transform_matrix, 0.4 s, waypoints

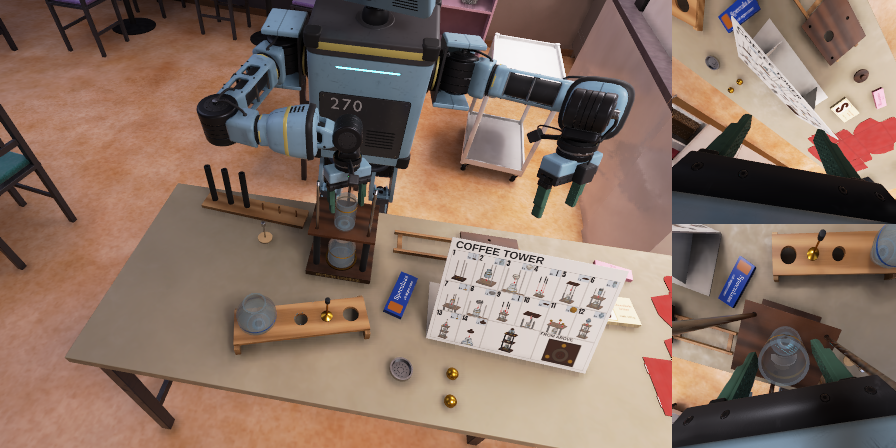R 369 -6 265, 11 7 -99, 49 -87 0, 72. L 452 444 431, 19 11 -98, -52 85 -1, 87. Base. Camera 1099 38 993, -67 -6 -74, -15 99 5
right matrix: 0.863 0.492 0.115 0.369 0.487 -0.871 0.070 -0.006 0.134 -0.004 -0.991 0.265; gripper: 0.072
left matrix: -0.830 -0.525 0.190 0.452 -0.513 0.851 0.111 0.444 -0.220 -0.006 -0.976 0.431; gripper: 0.087
base: 0.000 0.000 0.000

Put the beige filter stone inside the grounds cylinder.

right matrix: 0.863 0.492 0.115 0.369 0.487 -0.871 0.069 -0.006 0.134 -0.003 -0.991 0.275
left matrix: -0.830 -0.525 0.190 0.452 -0.513 0.851 0.111 0.444 -0.219 -0.006 -0.976 0.430
